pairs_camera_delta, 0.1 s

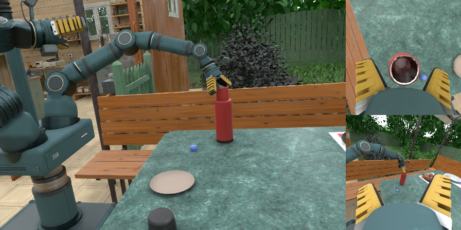R -275 -230 784, 71 -20 68, 64 -21 -74, 87. L 213 -106 1206, 47 88 -8, -65 28 -71, 87. Camera 496, -10 -95 -28

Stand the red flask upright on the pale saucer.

R: position x=+0 y=+0 z=+0 | L: position x=+4 y=+8 z=-1 rotation rx=+0.0 ry=+0.0 rz=-0.1 grip=+1
